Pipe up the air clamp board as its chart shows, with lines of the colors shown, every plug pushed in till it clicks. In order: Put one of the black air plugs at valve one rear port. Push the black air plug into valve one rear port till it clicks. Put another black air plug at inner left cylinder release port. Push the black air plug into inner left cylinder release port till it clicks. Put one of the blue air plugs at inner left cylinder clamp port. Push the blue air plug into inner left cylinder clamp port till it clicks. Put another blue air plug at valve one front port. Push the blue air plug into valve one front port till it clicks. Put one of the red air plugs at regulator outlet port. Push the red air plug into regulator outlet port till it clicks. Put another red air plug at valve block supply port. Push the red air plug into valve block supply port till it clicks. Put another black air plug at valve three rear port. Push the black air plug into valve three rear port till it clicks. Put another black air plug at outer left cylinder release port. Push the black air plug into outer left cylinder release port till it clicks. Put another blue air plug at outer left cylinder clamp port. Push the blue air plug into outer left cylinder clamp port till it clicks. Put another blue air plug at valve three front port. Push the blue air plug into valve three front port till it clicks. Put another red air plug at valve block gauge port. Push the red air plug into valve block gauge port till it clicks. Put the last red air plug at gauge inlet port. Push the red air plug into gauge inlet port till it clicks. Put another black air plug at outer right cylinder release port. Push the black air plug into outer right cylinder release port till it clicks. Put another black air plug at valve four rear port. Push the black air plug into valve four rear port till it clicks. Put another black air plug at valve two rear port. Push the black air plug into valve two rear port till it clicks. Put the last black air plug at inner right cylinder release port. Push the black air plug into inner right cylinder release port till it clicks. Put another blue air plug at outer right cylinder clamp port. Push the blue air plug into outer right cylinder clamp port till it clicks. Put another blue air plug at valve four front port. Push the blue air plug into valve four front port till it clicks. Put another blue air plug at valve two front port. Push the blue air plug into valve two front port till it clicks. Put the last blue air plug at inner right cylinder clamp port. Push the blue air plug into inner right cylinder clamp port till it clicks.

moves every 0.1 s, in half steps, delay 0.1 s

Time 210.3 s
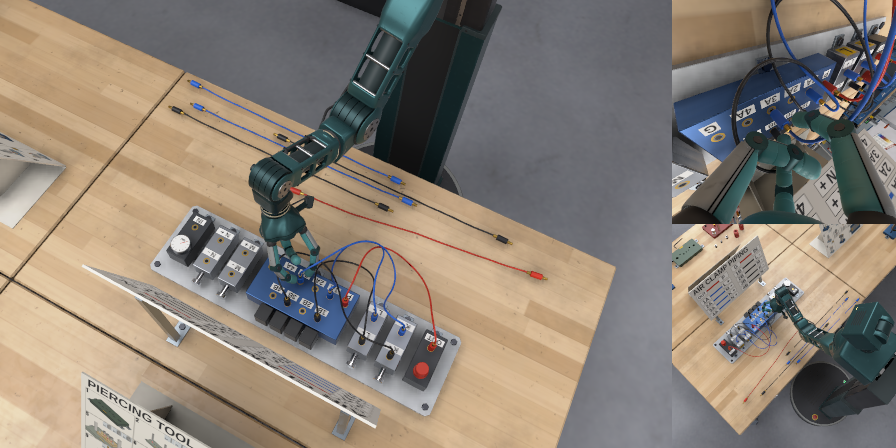C564 R488786362530573439532432435029t500529607i517510653m483510652e516750435

Ri492495500m508496501
Ri489494498m510494499
Ri488493496m511494497
Ri491495496m510494496
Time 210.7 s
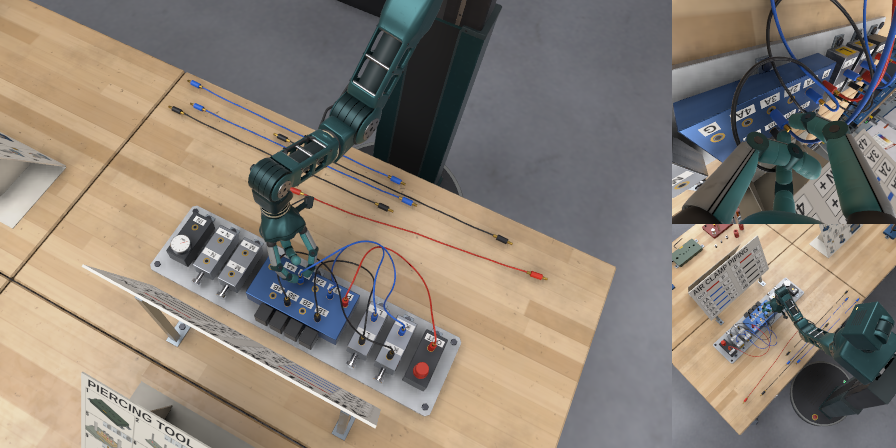C564 R488786362531573439532432435019t500529607i510506652m489506652e516750435

Ri486492492m514492492
hold
Rt500500498i486492492
Rt500500497
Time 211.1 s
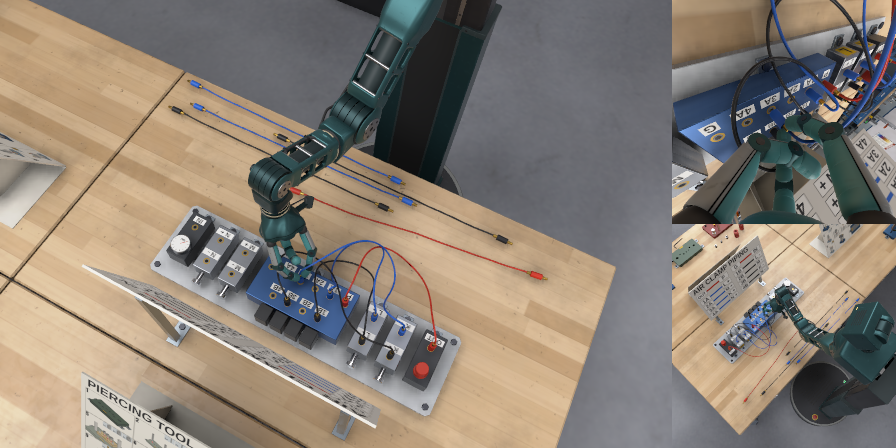C564 R488786362531573439532431435017t500529605i509505652m490506652e516750435

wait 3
R501502498
R499504498
R499506498
R501510498
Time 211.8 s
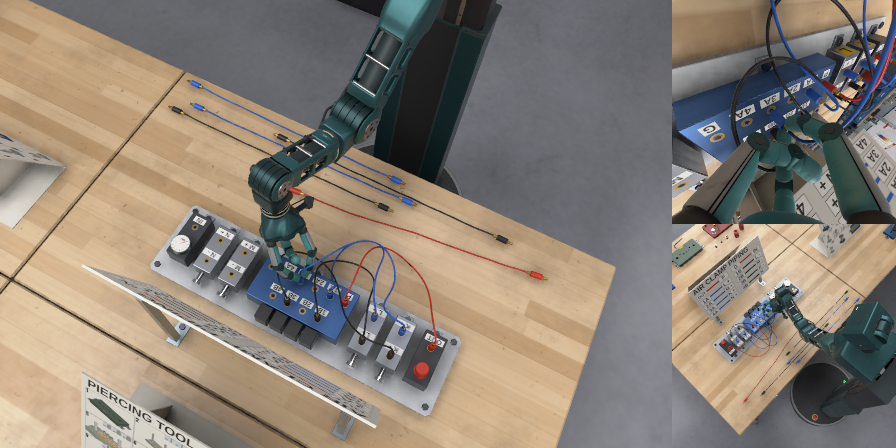C564 R488786362531573439532431435017t500529604i509505652m490506652e516750435

R500516500
R500522500502500501500
R500524500
R500526500
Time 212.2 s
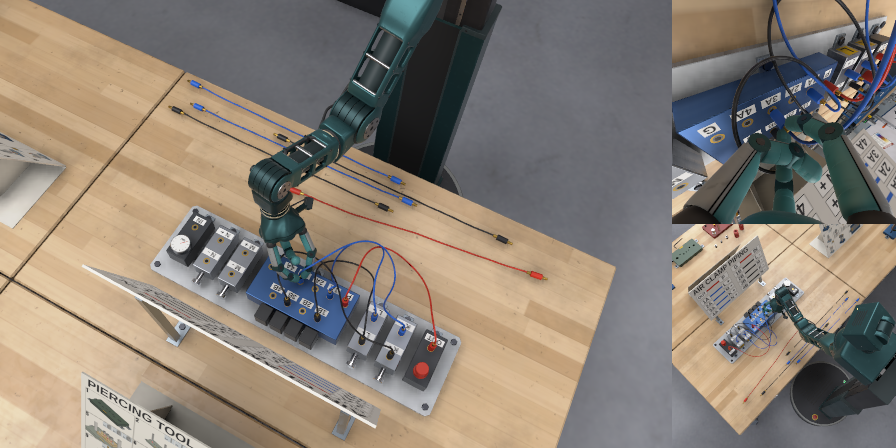C564 R488787362531572438533431436017t500529604i509505652m491505652e516750435

R501522498
Rt500500501
hold
Rt500500501
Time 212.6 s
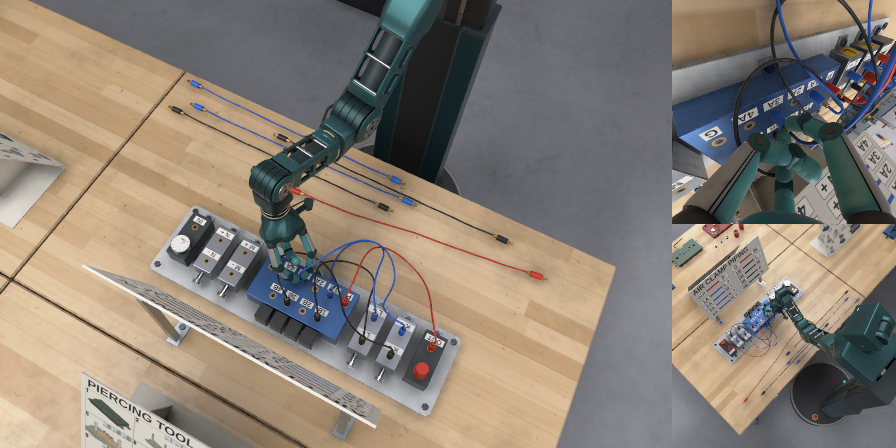C564 R488788362531572438533431436017t500529605i509505652m491505652e516750435

Rt500500502
R501512498
R501506498
R501500498
R501494498
hold
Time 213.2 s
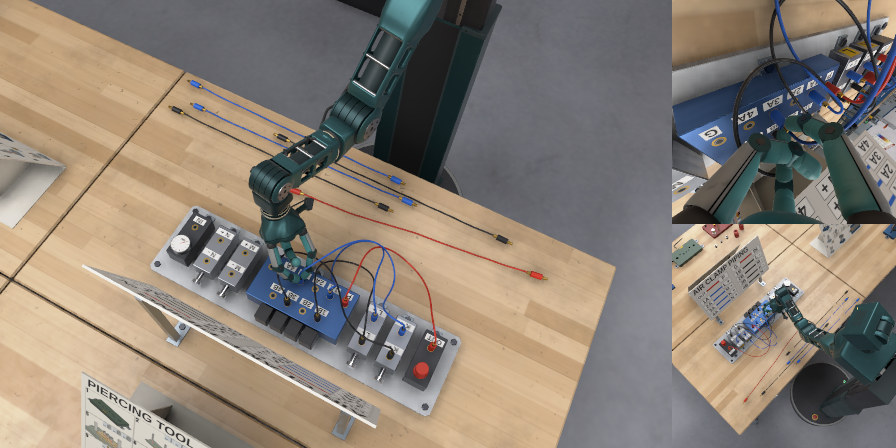C564 R488788362531573439533432435017t500529606i509505652m491505652e516750435

hold
R500496500
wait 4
Ri508504499m492504499
Rt500500497
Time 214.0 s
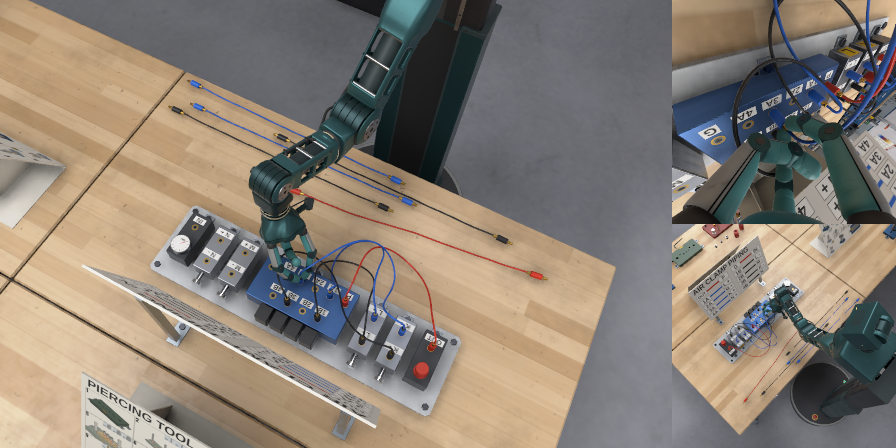C564 R488787362530573439533432434017t500529607i509505652m491505652e516750435

Ri508504499m492504499
Ri508505501m494504501
Ri503502501m498501501
Rt500500501i500500502
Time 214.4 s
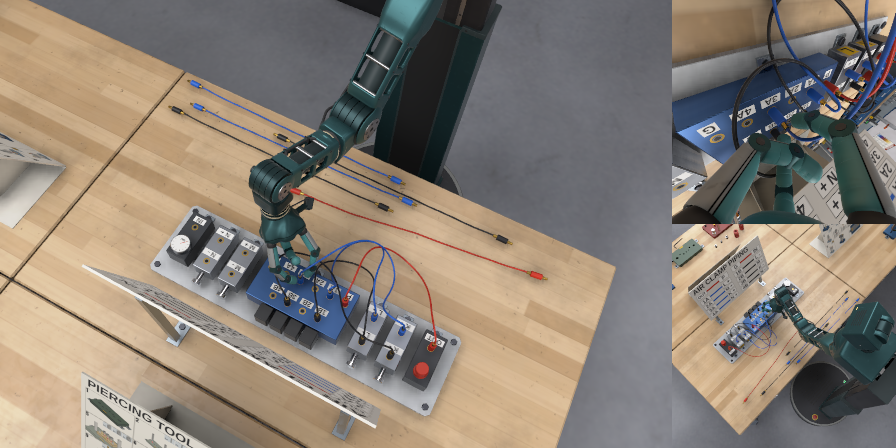C564 R488787362530573439533432435031t500529604i518511651m482510651e516750435

Ri498499501m501499501
Rt500500502
Rt500500502
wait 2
R496488507498500501500
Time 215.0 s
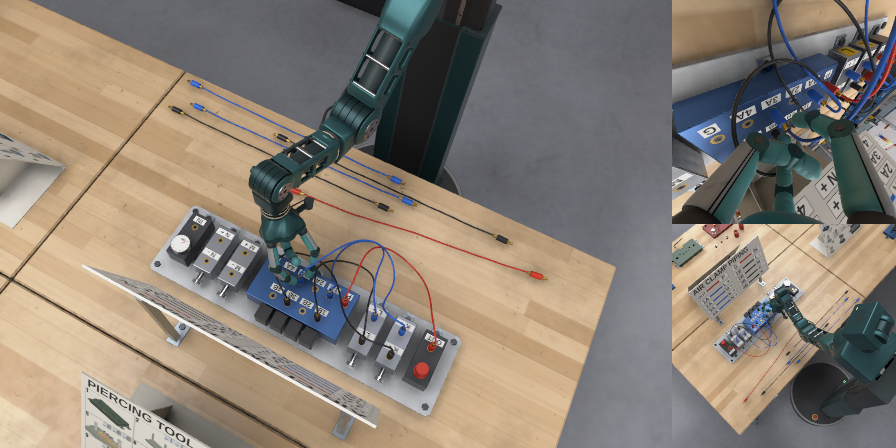C564 R488787362530573439533432435030t500530606i517510653m483510652e516750435

R491476516494500500500
R487460525485500502500
R485448533475498508500
R478430542470496519500
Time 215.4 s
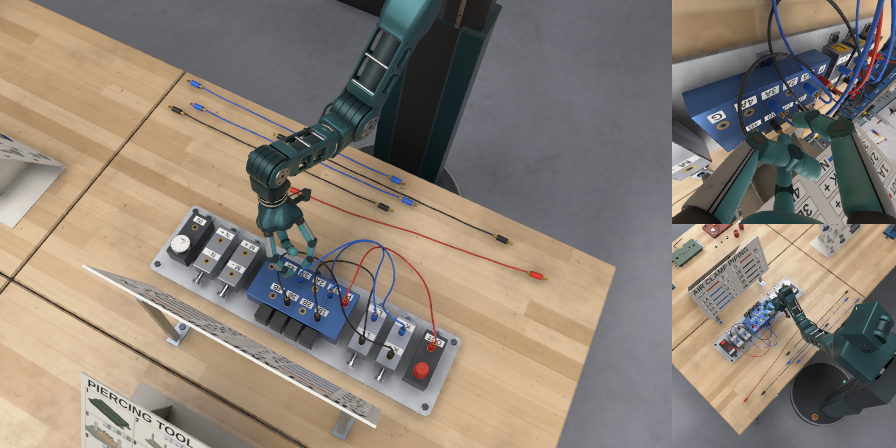C564 R485779366529567432535426442029t500529606i517510653m483510652e517753440

R476418551469492529500
R479430563482490545500
R483454570499488556500
R491484570520490557500
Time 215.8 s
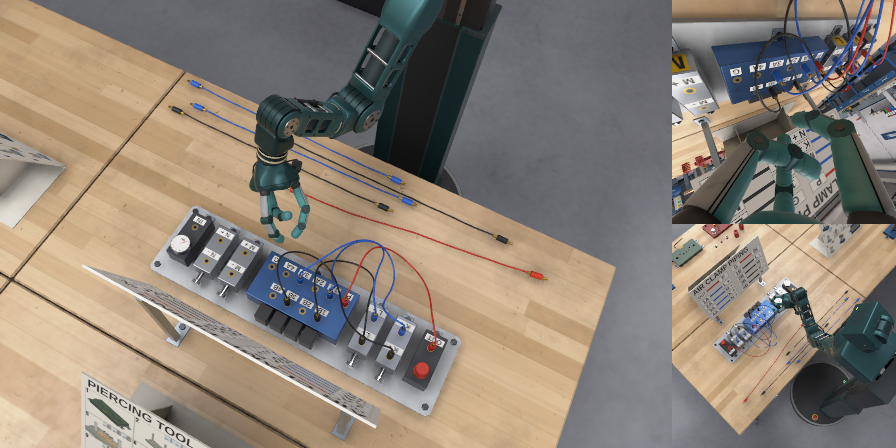C564 R480765379514564425560434455030t500530606i517510653m483510652e520758449

R500510568535492555500
R507530566546494550500
R509538565552498545500
R512544563555498542500
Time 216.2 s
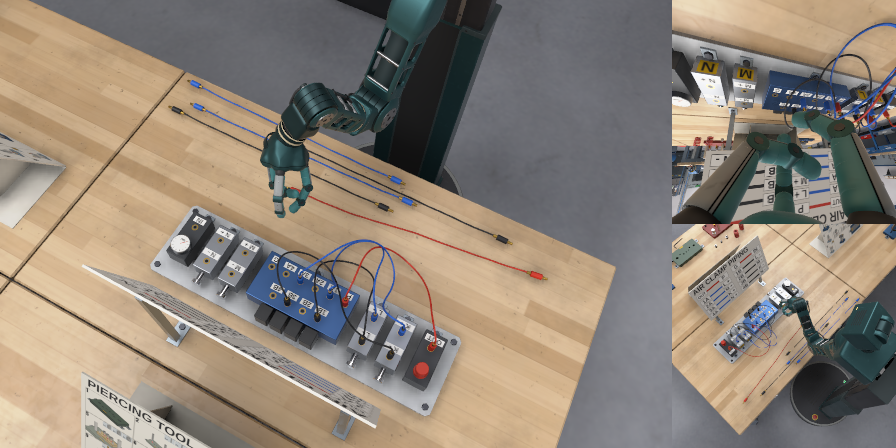C564 R480770394489584448580476444029t500529606i517510653m483510652e530762452

R514548562555498540500
R519552561558498539500
R522554558558498537500
R523558554558498537500
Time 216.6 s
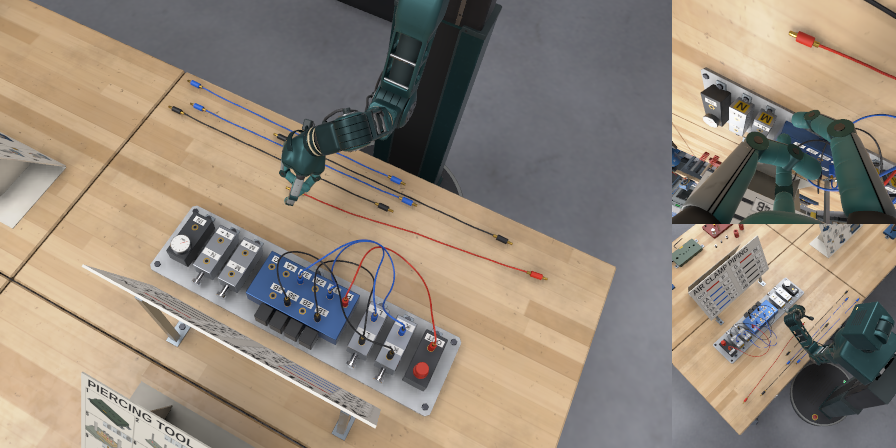C564 R483781409464592485581522446029t500530606i517510653m483510652e542766459

R522564548556496536500
R524566540554496531500
R525564532548496528500
R519548522536496520500
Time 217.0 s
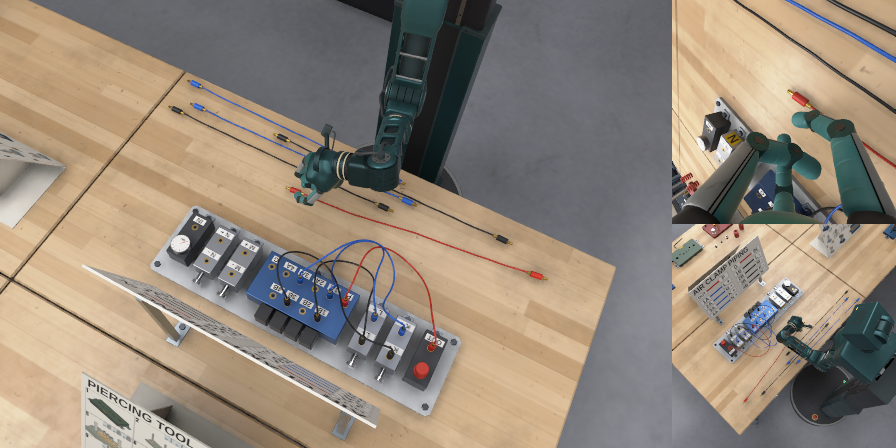C564 R488794418443580518572560464029t500529606i517510653m483510652e548767465

R511530513522496512500
R505514505509498505500
hold
R500500500500500500500
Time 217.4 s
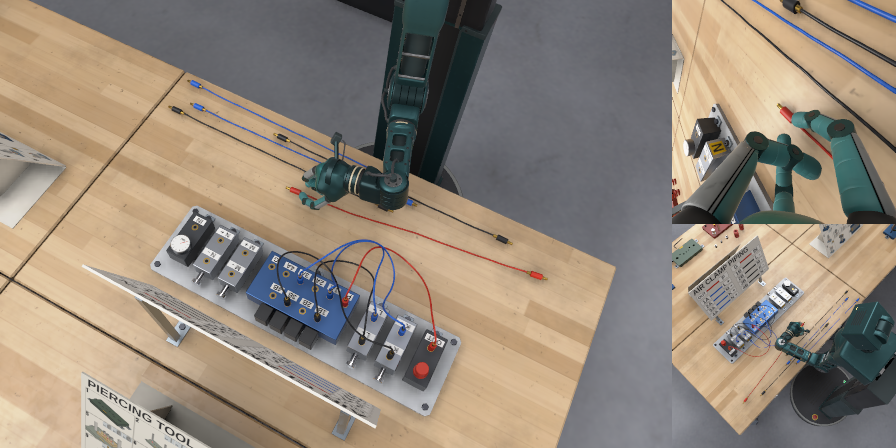C564 R489798420438574525569567472029t500529606i517510653m483510652e548768466

hold
hold
R496506501
R489514503
R481522507
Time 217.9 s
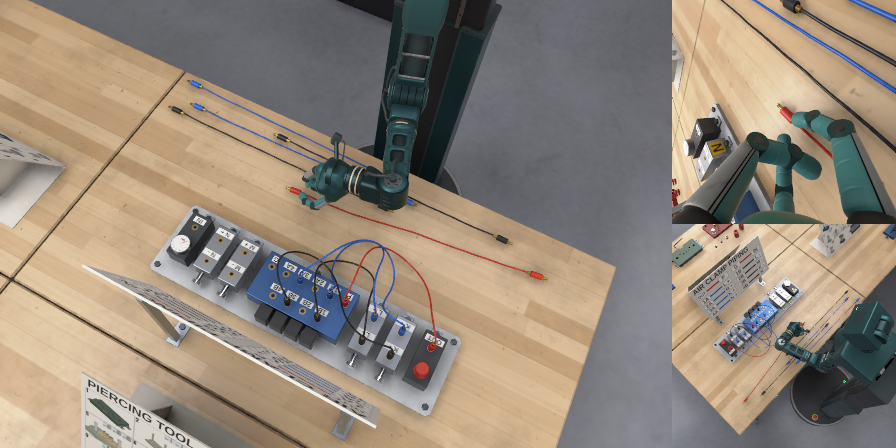C564 R488799420438574525569567472029t500530606i517510653m483510652e548768466

R479528509
R481524507
R486518506
hold
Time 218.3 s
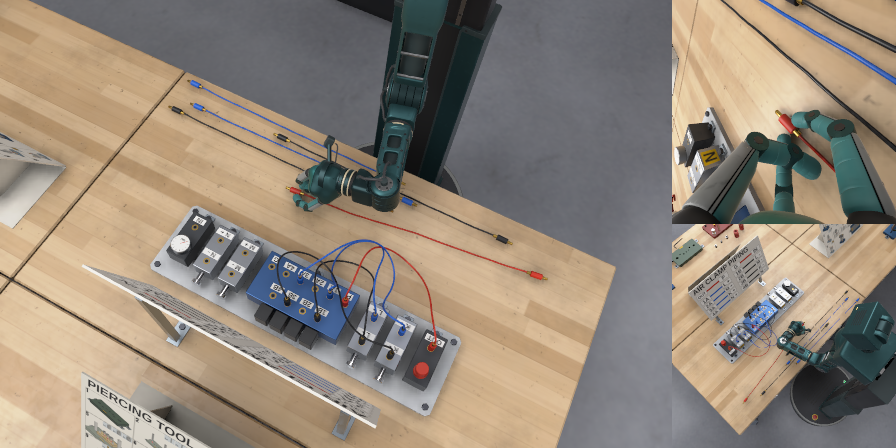C564 R484804422438574525569567472029t500529606i517510652m483510652e548768467

hold
Ri502501501m498501501
Ri503502502m497502502
Ri505503502
Rm496502502
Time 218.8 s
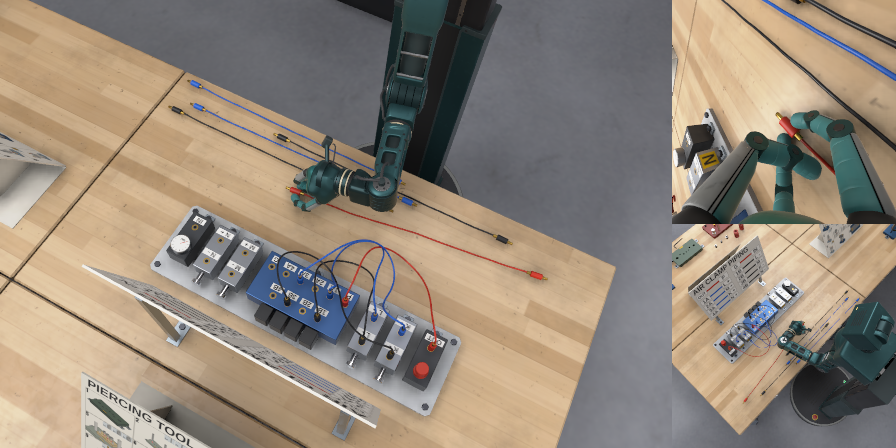C564 R484804422438574525569567472028t500529606i516509652m484509652e548768467

Ri492496500m508496500
Ri488493496m512493496
Ri489494496m510494496
Ri493497497m507497497
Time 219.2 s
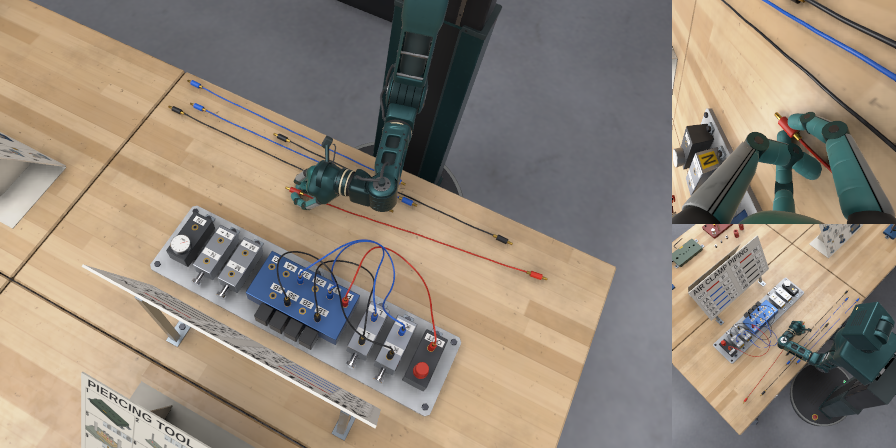C564 R484804422438574525569567472022t500530606i512507652m488507653e548768467

Ri493497497m507498497
Ri493497497m507498497
Rt500500499i493497497m507498497
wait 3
R500500500
R500498500
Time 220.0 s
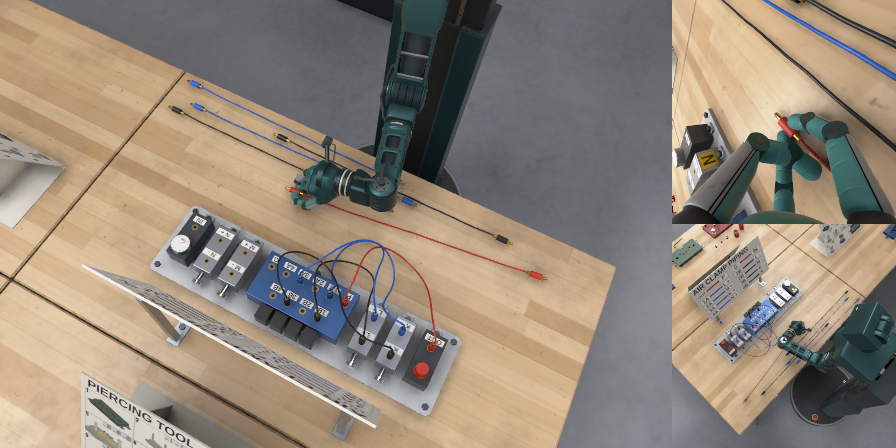C564 R484804422438574525569567472022t500529605i512507652m487507653e548768467

hold
hold
R499498502
hold
Rt500500499i491495497m509495497
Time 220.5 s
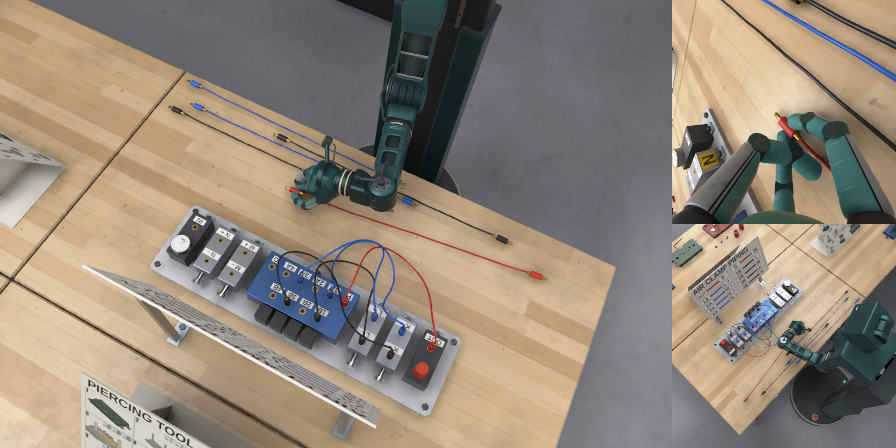C564 R484804422438574525569567472022t500529605i513507653m487507653e548768467

Ri485491491m515491491
hold
Rt500500502
hold
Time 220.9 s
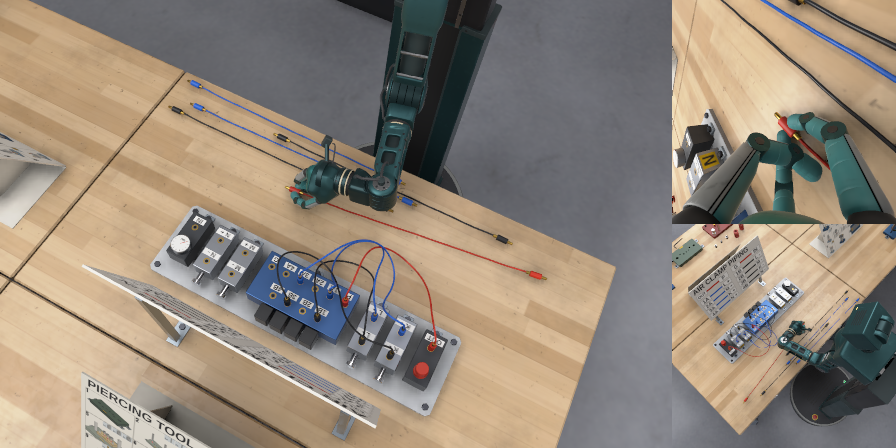C564 R484804422438574525569567472021t500529604i512507653m488507653e548768467

hold
hold
hold
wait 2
R503486497
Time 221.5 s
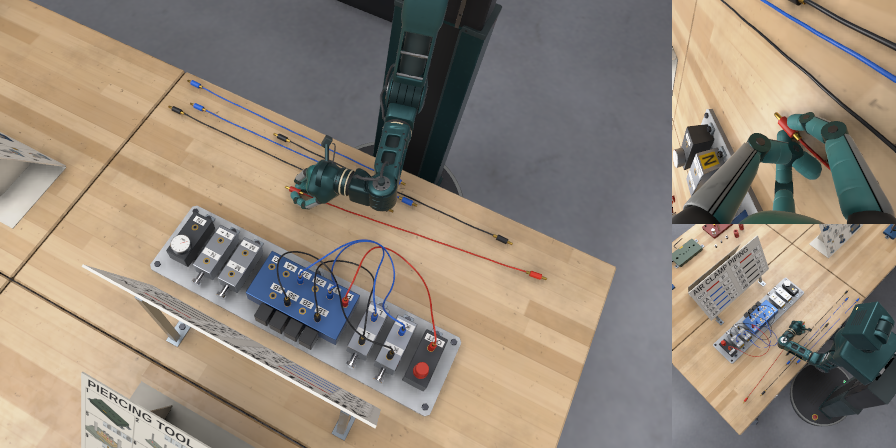C564 R484804422438574525569567472021t500530606i512507652m488507653e548768467

R507468496
R515448490497502497500
R517436482492502492500
R510432465474506481500
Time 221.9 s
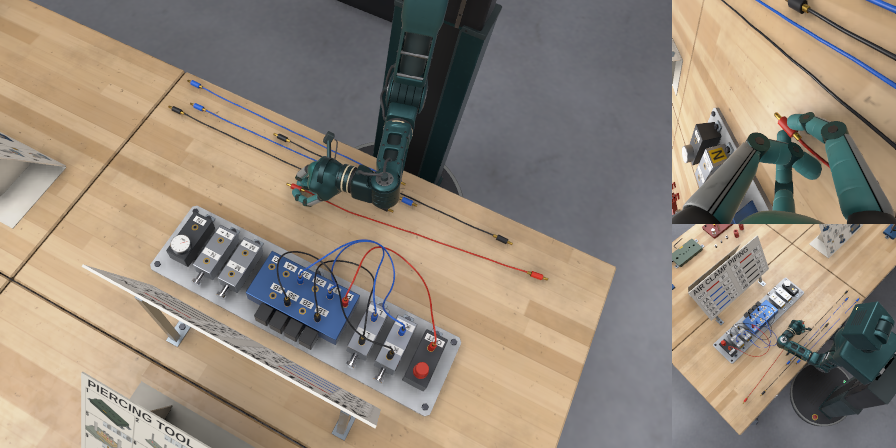C564 R486796421439576524570565470021t500530606i512507652m488507653e548768466

R497436451457512468500
R482450445449514459500
R472466445447512459500
R467478445445512458500
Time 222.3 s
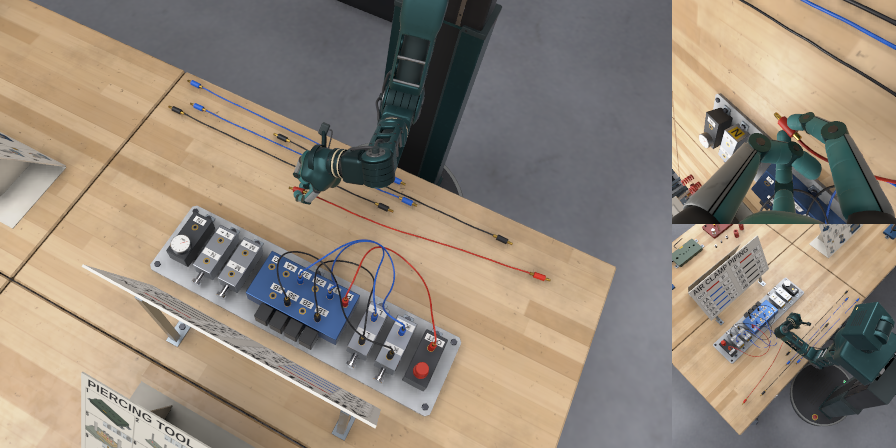C564 R485784410461592501579534449021t500529607i512507652m488507653e541765455

R467484445445514458500
R467486445448514457500
R467488445448514455500
R468490443450516455500
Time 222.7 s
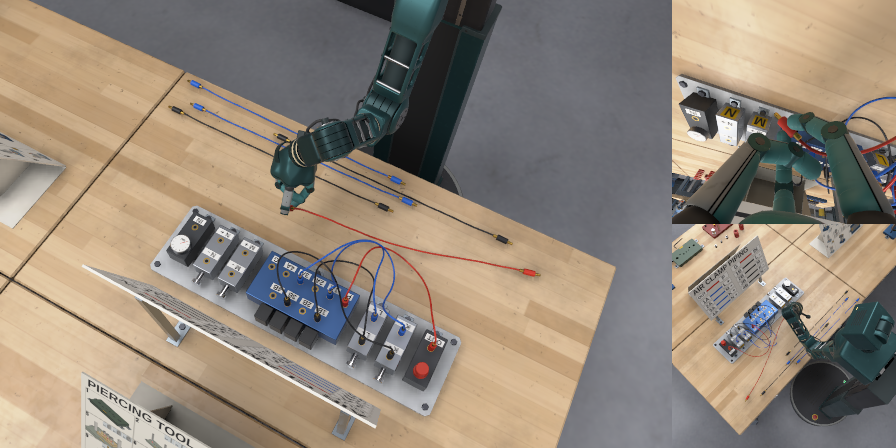C564 R479781397489594466576486437021t500530606i512507652m488507653e529761449

R468490442453518452500
R473492439458522447500
R476496435467524445500
R484510429479526447500
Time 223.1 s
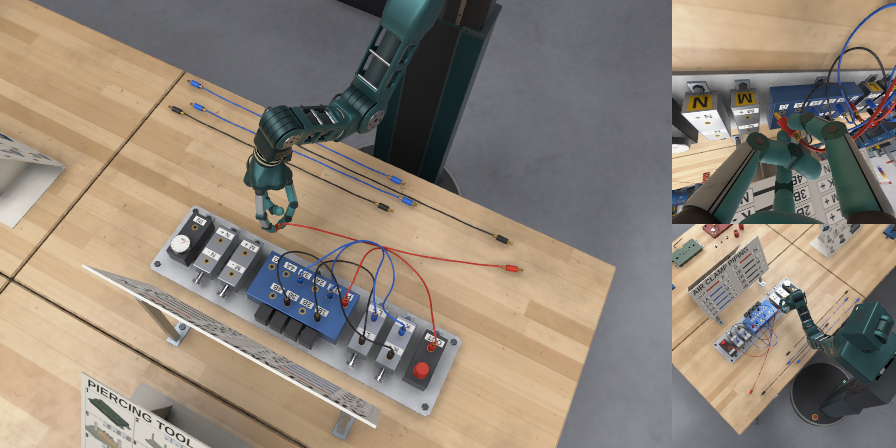C564 R473779384514577438553441439021t500529607i512507652m488507653e516755446

R490524429492526452500
R499534452500518471500
R502534478501508488500
R504522495
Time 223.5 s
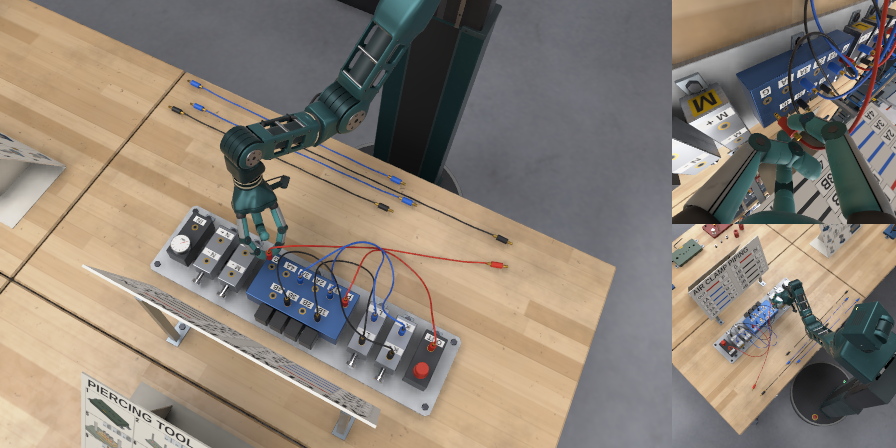C564 R471783371524568431524427437021t500530606i512507652m488507653e510750442

hold
hold
hold
hold
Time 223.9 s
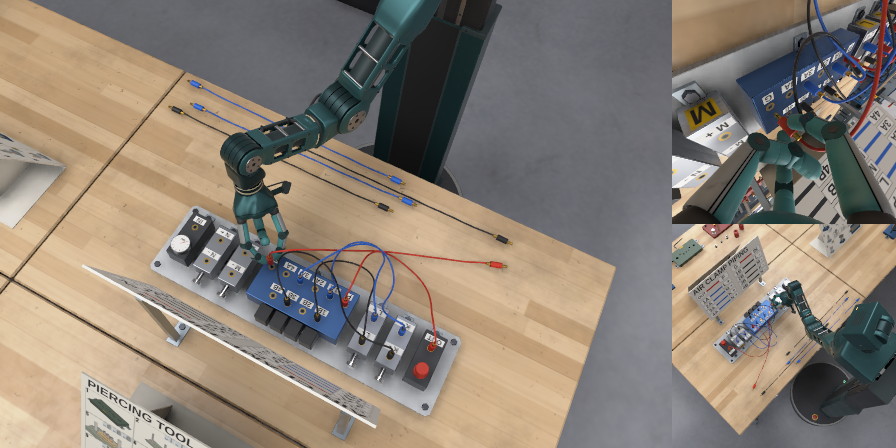C564 R472785371524568431524426437021t500530606i512507652m488507653e510750442

hold
R502500501
hold
hold
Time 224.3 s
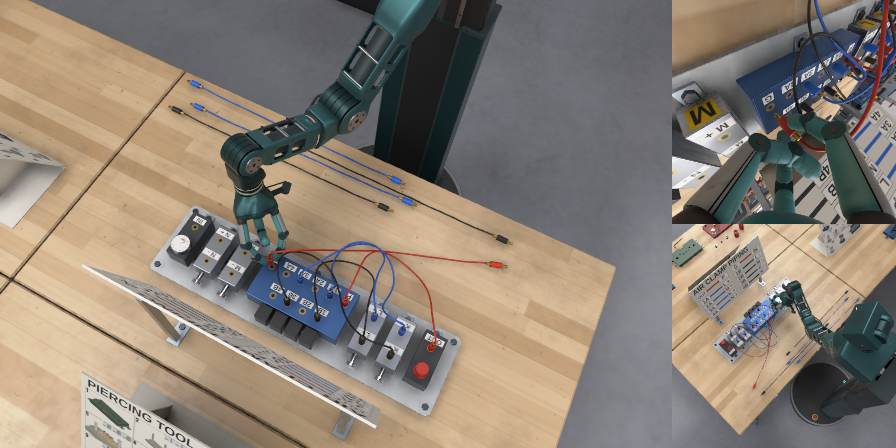C564 R472785371524568431524427436021t500529607i512507652m488507653e510750442

R500506500501496498500
R500510500503494497500
R498512499
R498512499
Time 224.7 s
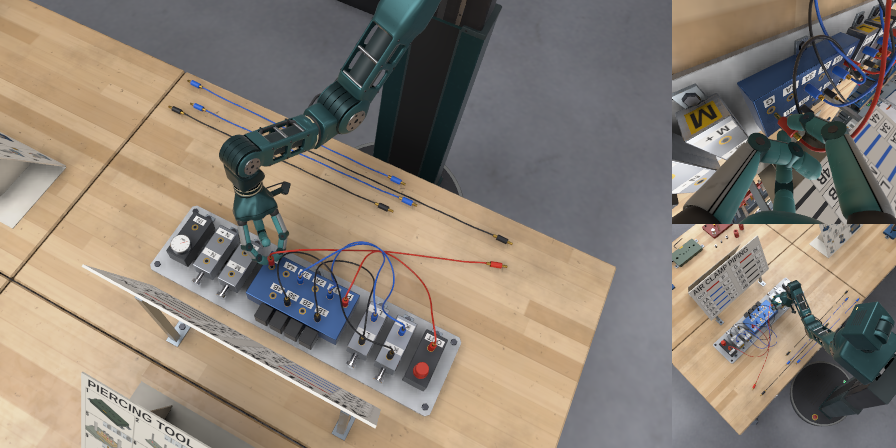C564 R472787371527568432524427436021t500530606i512507652m488507653e509749441

R500512500
R502510501
R502506501
hold
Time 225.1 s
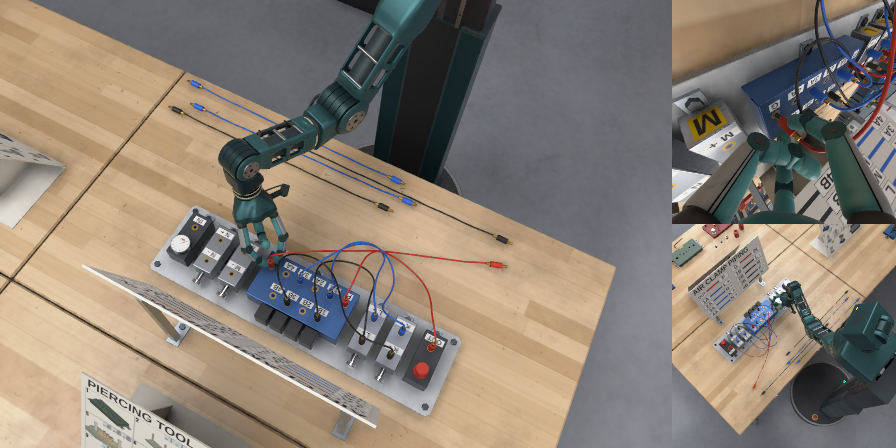C564 R472789371527568432524427436021t500529607i512507652m488507653e510750441

R500502500
hold
hold
R500506500
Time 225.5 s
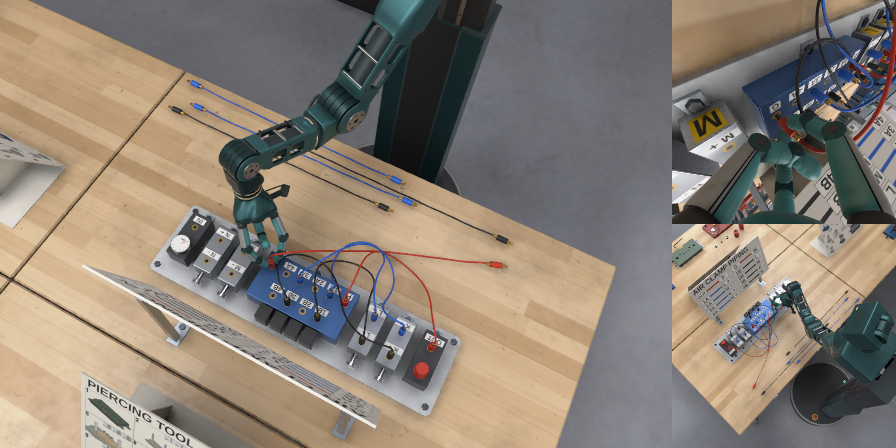C564 R472789371527568432524427436021t500530606i512507652m488507653e510750441

R500510500
R500512500
R500512500
R501510498
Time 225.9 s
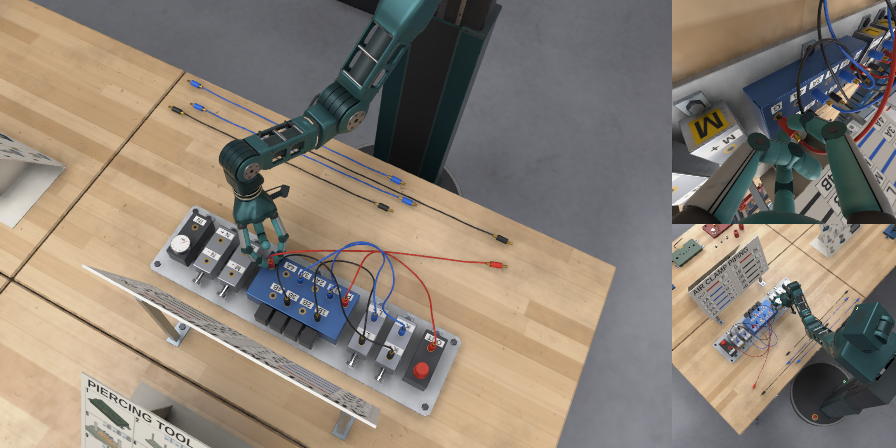C564 R472790371527568432525427436021t500530606i512507652m488507652e510750442

hold
hold
hold
Rt500499497i504502499m496502499
Ri507504499m493504499
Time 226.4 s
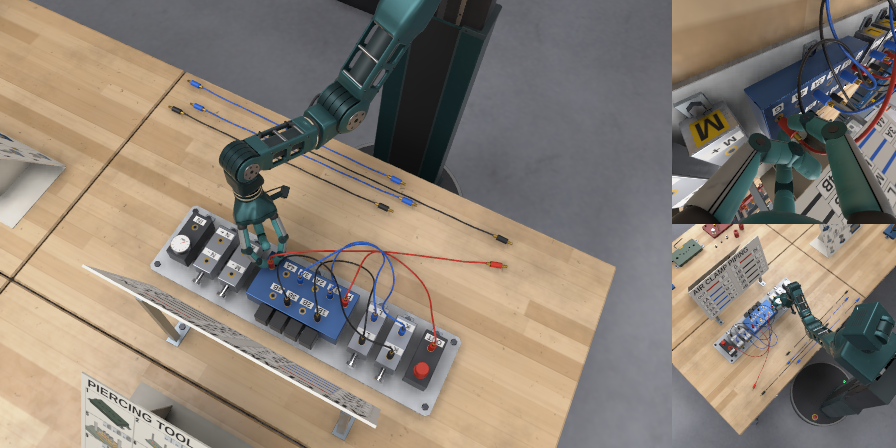C564 R472790371527568432525427437022t500529606i512507652m488507652e510750442

Rt500500499i507504499m493504499
Ri507504500m492504500
Ri501501501m498501501
Rt500500501m502499501
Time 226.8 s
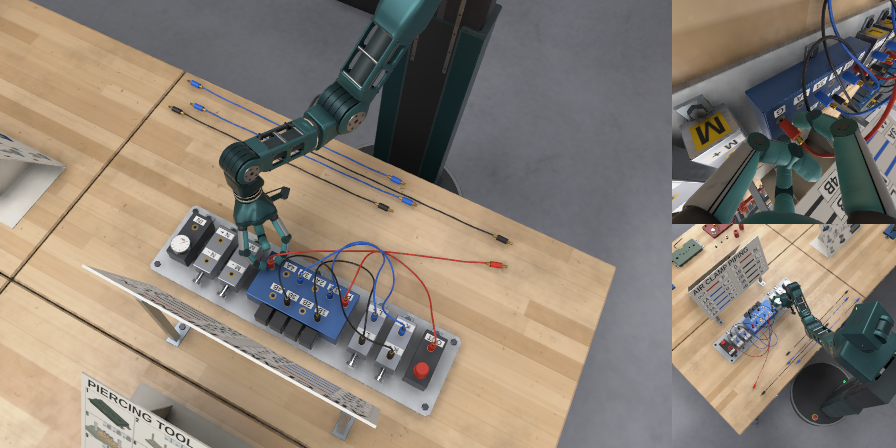C564 R472791371527568432524427436034t500529605i520511651m480512651e510750442

Rt500500502i497499501
hold
hold
hold
R500490500504500501500
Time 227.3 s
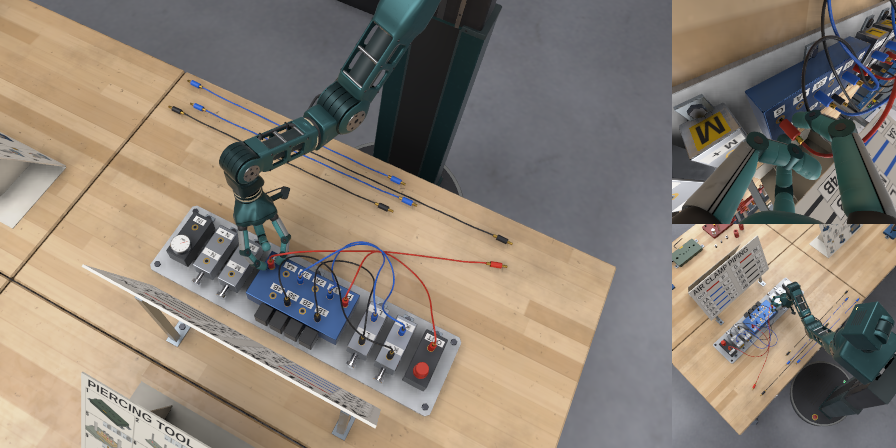C564 R472791371527568432524427436030t500529606i517510652m482510652e510750442

R502480499506502502500
R501474496507502504500
R501476496507502504500
R501486496505502504500
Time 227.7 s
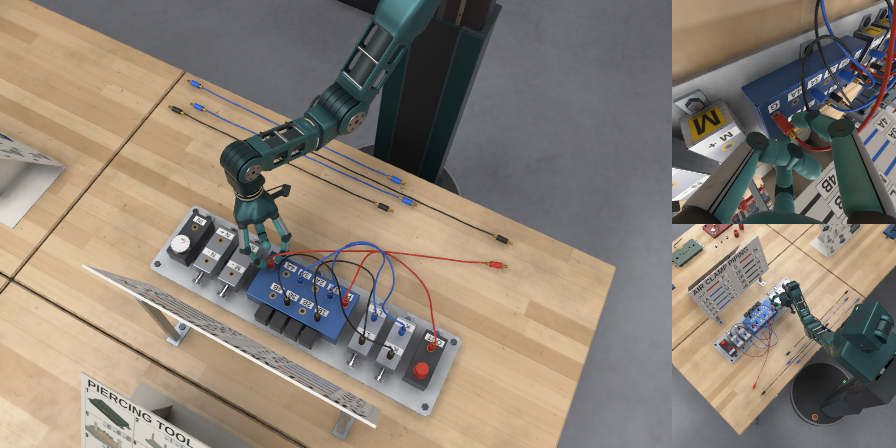C564 R472787371525572435525430433030t500529607i517510652m482510652e510749439

R501496498
hold
hold
Ri492496501m508496501
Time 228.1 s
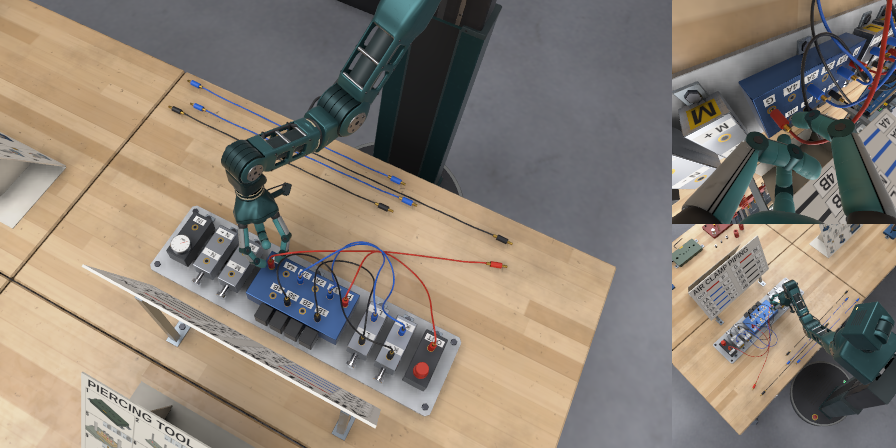C564 R472786370524573436525432432030t500529606i517510652m482510652e510748439

Ri490494498m510494499
Ri489493497m511494497
Ri491495496m510494496
Ri487492493m513492493
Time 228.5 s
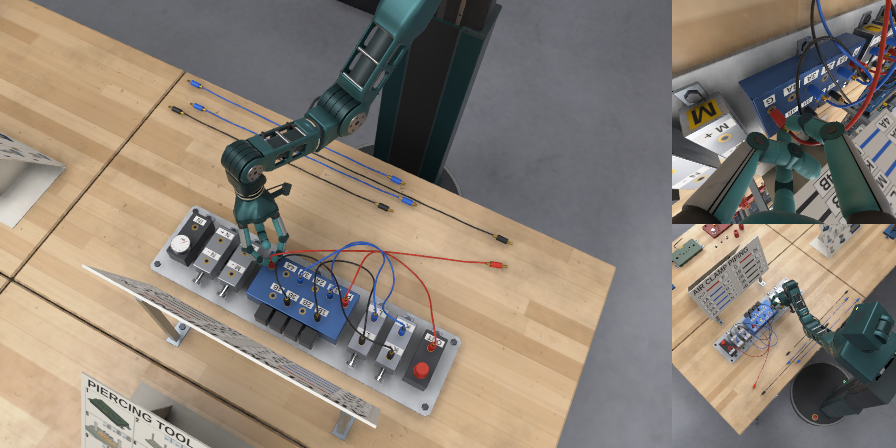C564 R472786370524573436525432432018t500529607i509505652m490506652e510748439

Rm514492493
Rt500500498i487493493
hold
Rm513493492
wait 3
R501502498
R501502496
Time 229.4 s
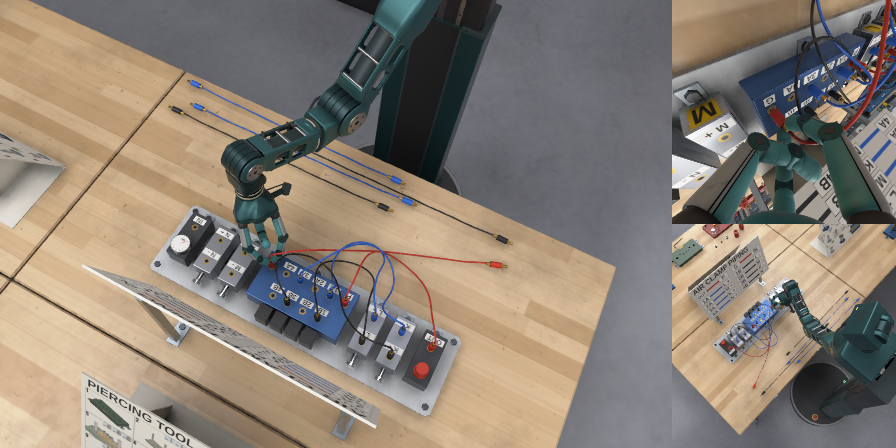C564 R472786371524573436525432432017t500529605i509505652m491505652e510748439

R501506496
R501510498
R500516500
R500522500
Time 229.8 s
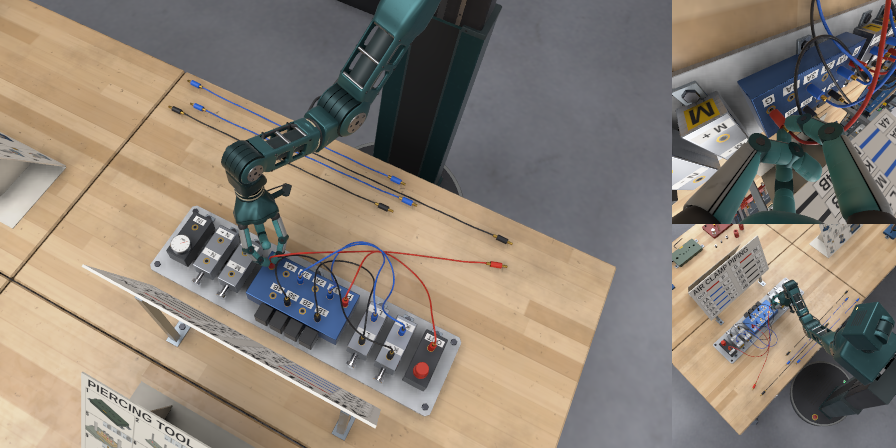C564 R472786370524573436526431432017t500529605i509505652m491505652e510748439

R500524500
R502526501
hold
R501518498t500500501
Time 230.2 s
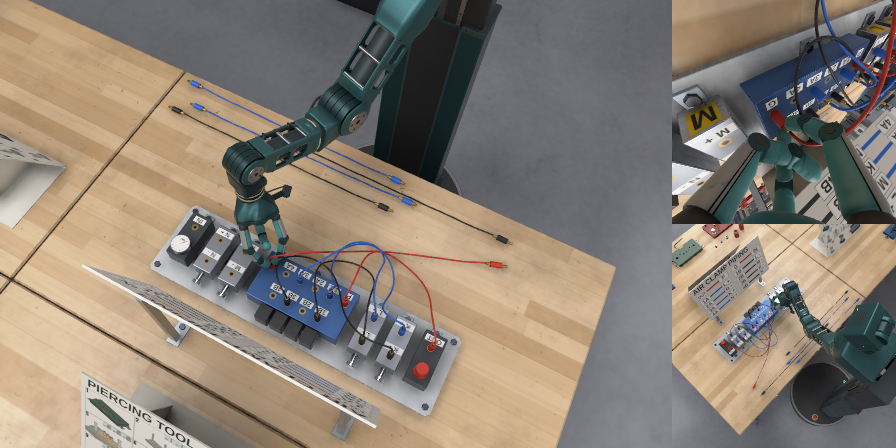C564 R472788370524572435526431432017t500529605i509505652m491505652e510749439

Rt500500502
hold
R501516498
R501512498
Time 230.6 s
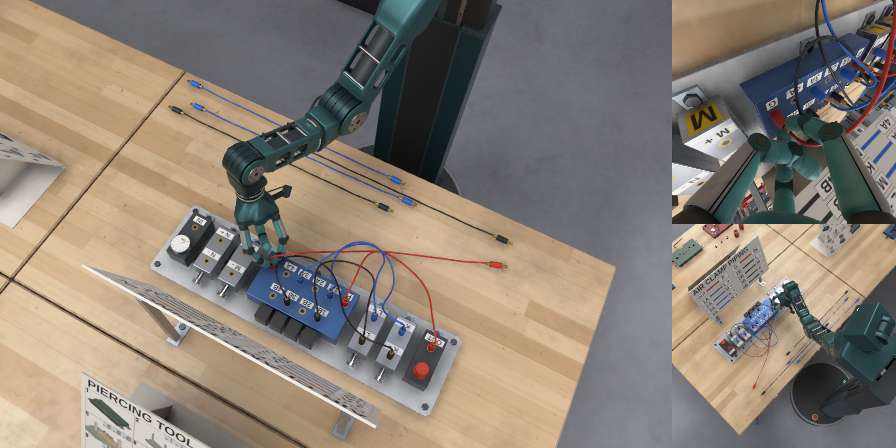C564 R472788370524572435526431433017t500529607i509505652m491505652e510749439

R501504498
R501498498
R501494498
R501494498
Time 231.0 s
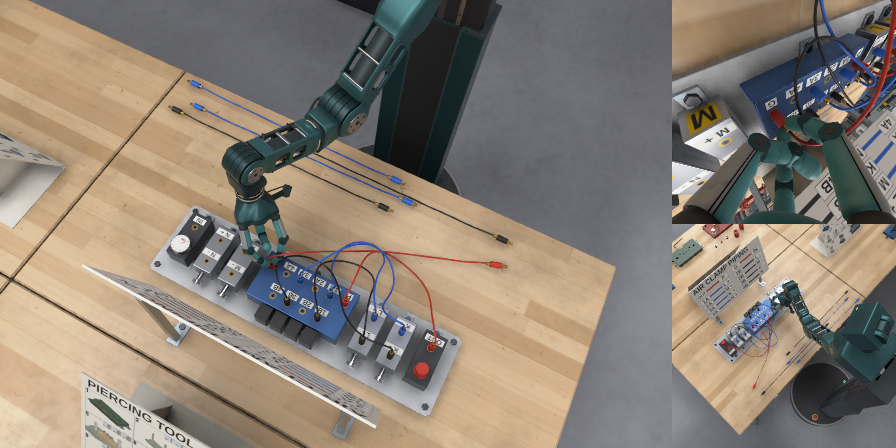C564 R472788370524573436525432431017t500529607i509505652m491505652e510749439

hold
hold
Ri508504499m492504499
hold
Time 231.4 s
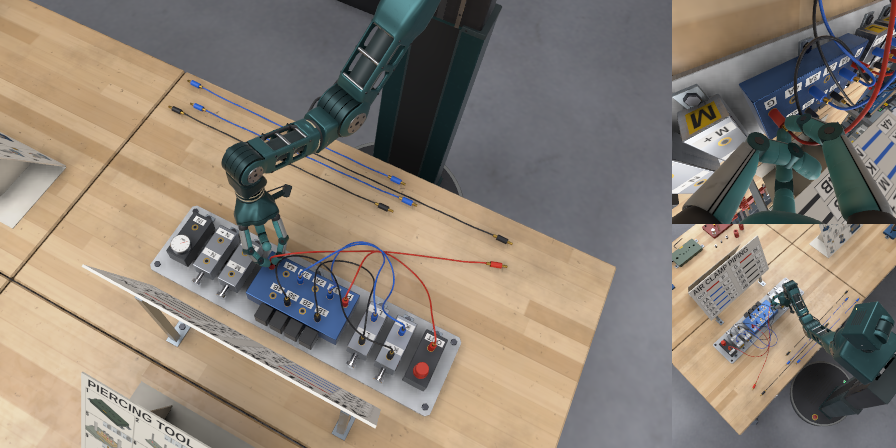C564 R472787370524573436525432431018t500529607i510506652m490506652e510748439

Ri508504499m492504499
Rt500500498i508505501m493504501
Rt500500497i503502501m497502501
Ri500500501m500500501
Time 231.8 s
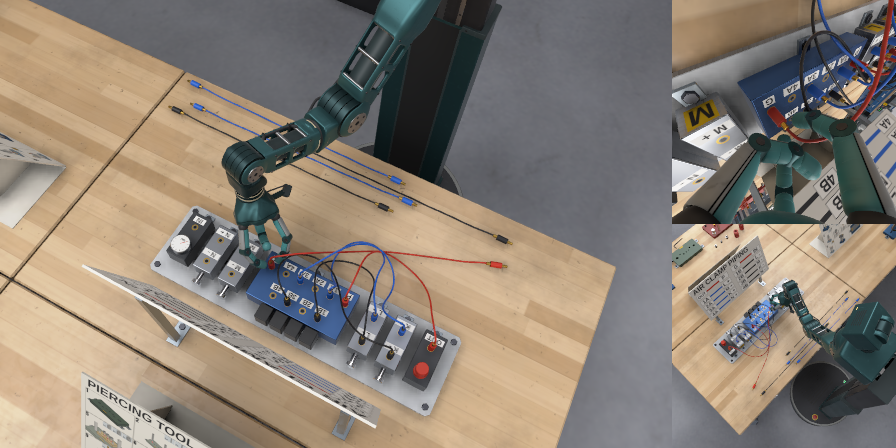C564 R472787370524573436525432432032t500529604i519511652m481511652e510748439

Rm501499501
Rt500500501
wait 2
R498488508t500500501
R493474517498500501500t500500501
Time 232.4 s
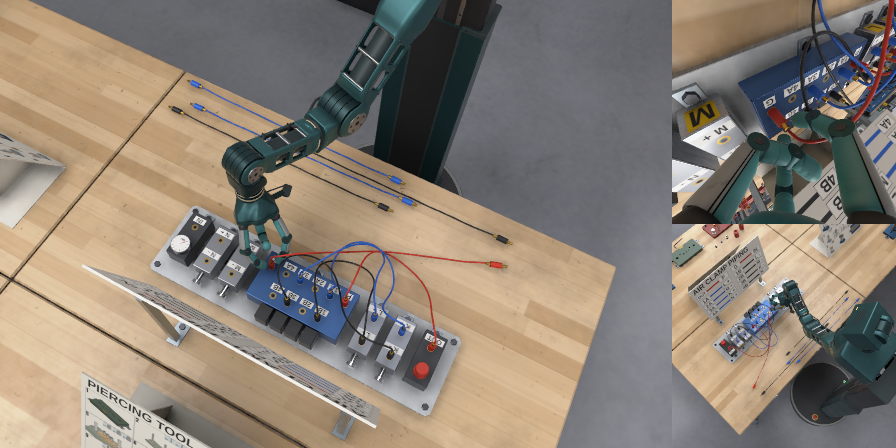C564 R472786371524573436525432432030t500529605i517510652m483510652e510748439

R493460525488500505500t500500501
R496450530475504508500t500500501
R512434530461514506500
R537426525453524498500
